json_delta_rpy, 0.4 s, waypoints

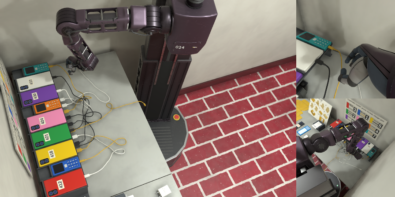R -1 -511 125, 12 -41 -91, -96 -27 0, 8, tips 14 25 90, 15 54 92, 6 36 63, -8 34 55, -18 32 50. Base. Camera 976 -379 1450, -51 16 -84, 10 99 12

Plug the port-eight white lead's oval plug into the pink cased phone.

{"arm": {"position": {"x": -46.0, "y": 41.5, "z": -8.3}, "rotation": {"roll": 0.0, "pitch": -0.3, "yaw": -26.6}, "grip": 0.13, "thumb": {"thumb_x": 0.0, "thumb_y": -1.9, "thumb_z": 0.0}, "index": {"index_x": -1.0, "index_y": 1.8, "index_z": 0.0}, "middle": {"middle_x": 0.0, "middle_y": 0.0, "middle_z": 0.1}, "little": {"little_x": 0.2, "little_y": 0.0, "little_z": -0.3}}, "base": {"forward": -0.1, "left": -0.3, "turn_left": 0.0}}
